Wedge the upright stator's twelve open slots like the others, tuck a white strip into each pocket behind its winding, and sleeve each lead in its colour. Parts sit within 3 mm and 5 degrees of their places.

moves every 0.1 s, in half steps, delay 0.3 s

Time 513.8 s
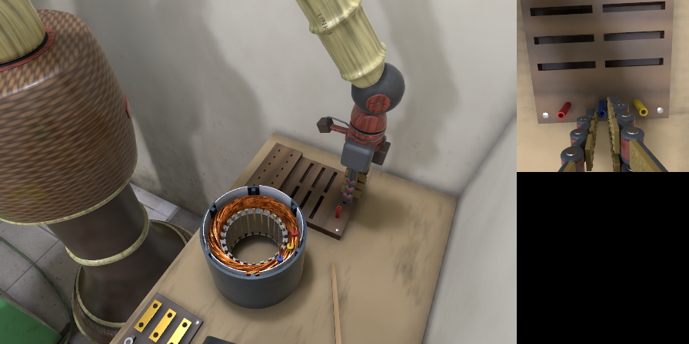C549 R545656367501600500550500586009e474507380

hold
hold
R496478500
R496456500
R492430496
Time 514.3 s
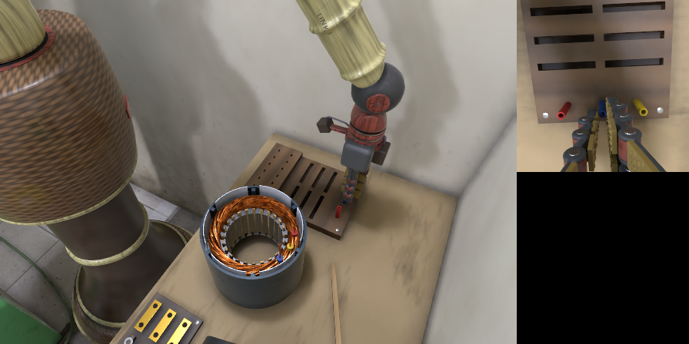C549 R545656367500600500550500586008e474507380

R484420489
R469414469
R454414446
R439422430
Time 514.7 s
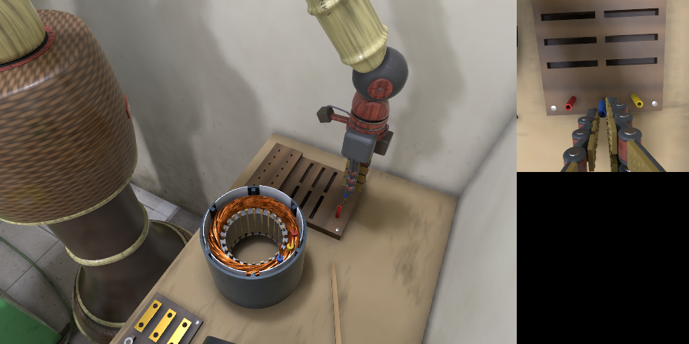C549 R543643365501600499550500586008e470497380

R433432421500498502500
R429440419500498502500
R431440417
R429438417
